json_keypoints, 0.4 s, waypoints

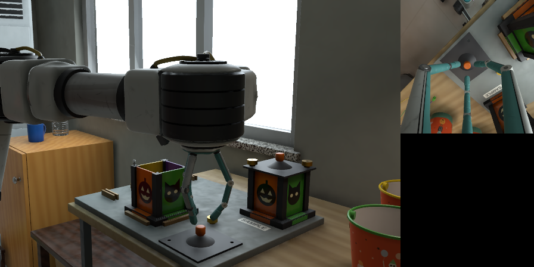R 372 -335 884, 0 0 -100, 96 27 0, 40, tips 0 -27 199, 23 13 199, -23 13 199. Base. Camera -244 -947 1224, 70 70 -18, 71 -71 1
{"arm": {"points": [372.0, -334.7, 1003.7, 343.4, -342.6, 883.6, 401.2, -326.6, 883.8], "thumb": [0.0, -26.6, 199.2], "index": [22.5, 13.3, 199.5], "middle": [-23.1, 13.0, 199.2]}, "base": [0.0, 0.0, 0.000]}

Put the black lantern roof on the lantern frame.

{"arm": {"points": [371.8, -335.5, 972.9, 343.3, -343.5, 852.8, 401.1, -327.5, 853.0], "index": [22.5, 12.7, 199.4], "middle": [-22.4, 13.0, 199.2]}, "base": [0.0, -0.1, 0.000]}
